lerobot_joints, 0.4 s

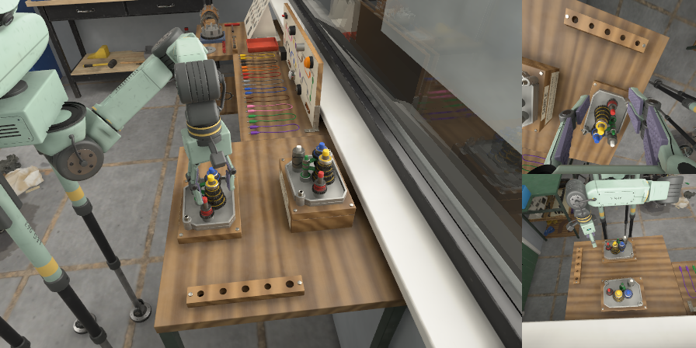R joints -36 115 67 113 57 99 -10, 565 -184 209, -1 0 -100, -97 -26 1, 62. Torso joints 618. Base. Camera 602 -745 708, 9 76 -65, 99 -15 -3
{"j1.pos": -36.5, "j2.pos": 115.2, "j3.pos": 67.5, "j4.pos": 113.4, "j5.pos": 57.3, "j6.pos": 98.8, "j7.pos": -9.6, "grip.pos": 52, "t1.pos": 618.5, "forward.pos": 0.0, "left.pos": 0.0, "turn_left.pos": 0.0}

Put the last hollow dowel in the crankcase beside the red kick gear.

{"j1.pos": -34.2, "j2.pos": 115.2, "j3.pos": 69.5, "j4.pos": 110.8, "j5.pos": 59.0, "j6.pos": 98.4, "j7.pos": -8.6, "grip.pos": 75, "t1.pos": 618.5, "forward.pos": 0.0, "left.pos": 0.0, "turn_left.pos": 0.0}
